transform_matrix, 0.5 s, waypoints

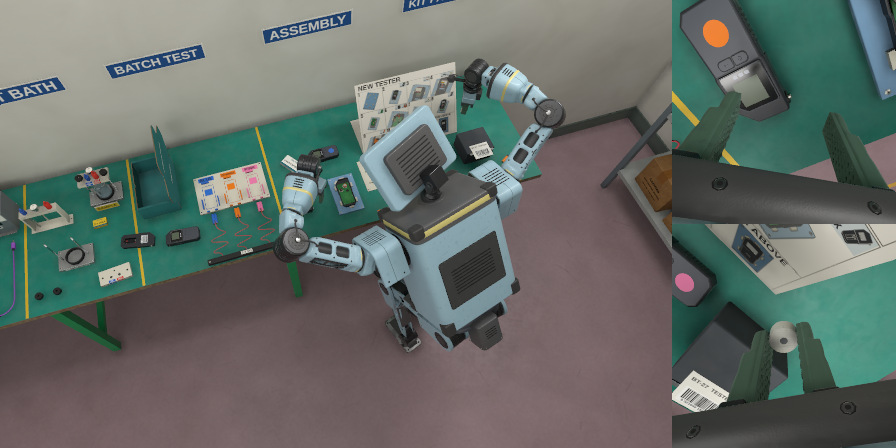R 471 -413 144, 1 0 -100, 69 -72 1, 22. L 483 307 85, 0 1 -100, -84 -55 -1, 70. Base. Camera -399 722 1733, 39 -23 -89, -53 -85 -1
right matrix: 0.724 0.690 0.006 0.471 0.690 -0.724 -0.005 -0.413 0.001 0.008 -1.000 0.144; gripper: 0.022
left matrix: 0.545 -0.838 0.001 0.483 -0.838 -0.545 0.010 0.307 -0.008 -0.006 -1.000 0.085; gripper: 0.070
base: 0.000 0.000 0.000

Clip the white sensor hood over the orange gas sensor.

right matrix: 0.724 0.690 0.001 0.482 0.690 -0.724 0.002 -0.306 0.002 -0.001 -1.000 0.143; gripper: 0.017
left matrix: 0.545 -0.838 0.002 0.483 -0.838 -0.545 0.010 0.307 -0.007 -0.007 -1.000 0.085
base: 0.000 0.001 0.000
